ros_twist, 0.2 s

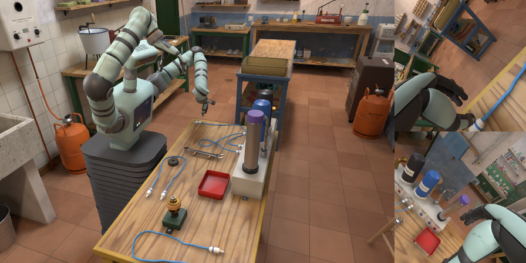R 370 -163 1345, 0 0 -100, 100 0 0, 81, tips 13 -10 103, 18 89 104, 3 90 105. L 351 305 938, -12 -1 -99, 6 -100 0, 22, tips 13 -22 104, 20 -57 105, 5 -57 105. Base. Camera 771 -1090 1662, -27 82 -50, 95 30 -2

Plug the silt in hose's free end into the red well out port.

right_twist: {linear: {x: 0.000, y: 0.002, z: 0.000}, angular: {x: 0.00, y: 0.00, z: 0.00}}
right_gripper: {position: 0.081}
right_thumb: {thumb_x: 0.000, thumb_y: 0.000, thumb_z: 0.000}
right_index: {index_x: 0.000, index_y: 0.000, index_z: 0.000}
right_middle: {middle_x: 0.000, middle_y: 0.000, middle_z: 0.000}
left_twist: {linear: {x: -0.018, y: 0.017, z: -0.012}, angular: {x: -0.01, y: 0.00, z: -0.04}}
left_gripper: {position: 0.022}
left_thumb: {thumb_x: 0.000, thumb_y: 0.000, thumb_z: 0.000}
left_index: {index_x: 0.000, index_y: 0.000, index_z: 0.000}
left_middle: {middle_x: 0.000, middle_y: 0.000, middle_z: 0.000}
cmd_vel: {linear: {x: 0.000, y: 0.000}, angular: {z: 0.00}}
